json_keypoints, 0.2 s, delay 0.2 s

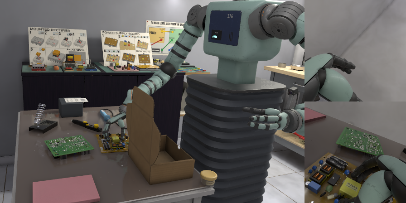R 477 -121 21, 7 45 -89, 99 -16 0, 42, tips 13 12 104, 18 67 105, 4 67 105. L 324 443 300, 82 -56 6, -56 -83 -2, 81, tips 13 10 103, 18 -89 104, 3 -89 105. Base. Camera 870 953 513, -44 -86 -27, -89 44 7
{"right": {"points": [468.8, -174.7, 127.8, 446.7, -116.1, 20.8, 508.3, -126.1, 20.8], "thumb": [12.9, 11.9, 104.4], "index": [17.7, 67.2, 105.2], "middle": [3.6, 66.6, 104.9]}, "left": {"points": [224.6, 510.5, 292.6, 295.3, 401.4, 298.6, 351.9, 484.5, 300.7], "thumb": [12.7, 10.3, 103.3], "index": [17.8, -89.0, 104.3], "middle": [3.4, -89.5, 105.3]}, "base": [0.0, 0.0, 0.000]}

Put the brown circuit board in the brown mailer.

{"right": {"points": [468.7, -174.8, 127.4, 453.3, -117.4, 20.3, 501.5, -125.2, 20.3], "thumb": [13.0, 19.2, 104.4], "index": [17.7, 58.7, 105.2], "middle": [3.7, 60.7, 105.2]}, "left": {"points": [224.7, 510.3, 292.7, 295.3, 401.2, 298.6, 351.9, 484.3, 300.8]}, "base": [0.1, 0.0, 0.000]}
